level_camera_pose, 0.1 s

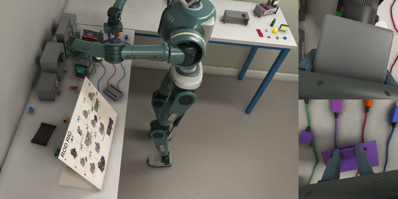R -118 1179 1449, -5 99 13, 96 1 29, 28. L -263 1124 1184, 10 89 45, 98 0 -21, 82. Base. Camera 1226, 8 77 63, 100 -10 0
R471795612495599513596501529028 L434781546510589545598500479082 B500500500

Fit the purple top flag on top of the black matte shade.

R469787612490599511586503552017 L435784547510589545598500479069
